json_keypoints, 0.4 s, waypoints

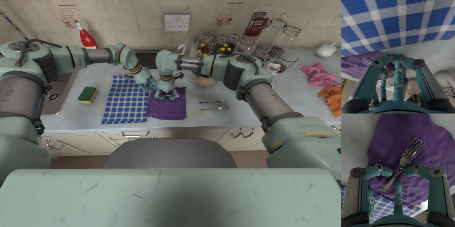R 532 20 916, 1 0 -100, -100 0 -1, 28, tips 0 -22 133, 19 11 133, -19 11 132. L 581 103 934, 7 -37 -92, 93 36 -8, 0, tips 0 5 148, 7 -4 147, -6 -2 148. Base. Head 0 60. Camera 95 1 1486, 50 0 -87, 0 -100 0
{"right": {"points": [531.3, 20.6, 1035.9, 556.5, 20.3, 916.1, 508.3, 20.5, 915.7], "thumb": [0.0, -22.4, 132.6], "index": [19.1, 11.1, 132.5], "middle": [-18.7, 11.2, 132.4]}, "left": {"points": [573.1, 148.0, 1045.3, 590.5, 106.8, 933.5, 571.9, 99.5, 935.1], "thumb": [0.0, 5.4, 147.7], "index": [7.0, -4.3, 146.7], "middle": [-6.1, -2.2, 148.5]}, "base": [0.0, 0.0, 0.000], "head": [-0.002, 1.046]}

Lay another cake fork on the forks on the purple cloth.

{"right": {"points": [523.8, -1.6, 1064.7, 549.1, -1.9, 944.9, 500.8, -1.7, 944.5], "thumb": [0.0, -22.3, 132.6], "index": [19.3, 11.0, 132.4], "middle": [-18.9, 11.2, 132.3]}, "left": {"points": [573.1, 148.0, 1045.4, 616.8, 117.1, 931.3, 545.6, 89.4, 937.3], "thumb": [0.0, -29.7, 119.6], "index": [-32.5, 19.4, 105.8], "middle": [35.8, 21.0, 102.5]}, "base": [-0.1, 0.0, 0.000]}
